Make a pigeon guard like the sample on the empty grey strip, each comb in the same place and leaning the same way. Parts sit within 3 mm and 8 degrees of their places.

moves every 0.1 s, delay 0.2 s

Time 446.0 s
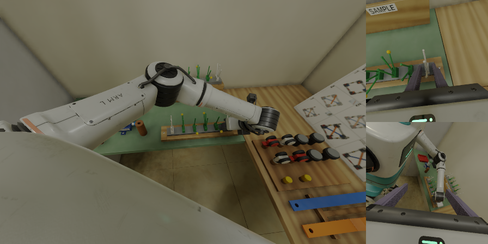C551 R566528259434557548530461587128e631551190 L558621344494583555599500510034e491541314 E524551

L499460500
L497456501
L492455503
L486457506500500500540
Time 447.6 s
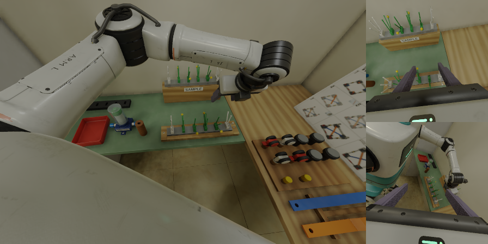C551 R566528259434557548530461587128e631551190 L544583351495583556600500510084e474520323 E524551

L500500500500500500523
hold
hold
hold
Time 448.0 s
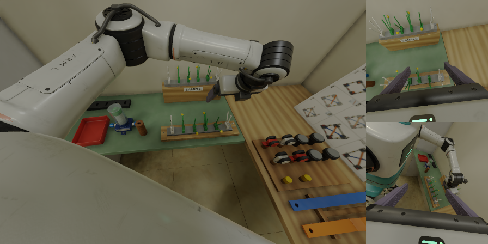C551 R566528259434557548530461587128e631551190 L544583350495583556600500510126e474520323 E524551

hold
hold
hold
hold
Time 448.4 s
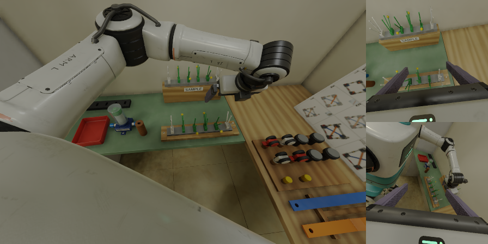C551 R566528259434557548530461587128e631551190 L544583350495583556600500510128e474520323 E524551

hold
hold
hold
hold
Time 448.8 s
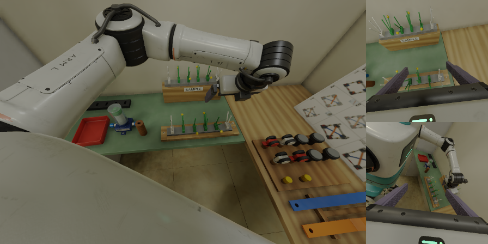C551 R566528259434557548530461587128e631551190 L544583350495583556600500510128e474520323 E524551

done
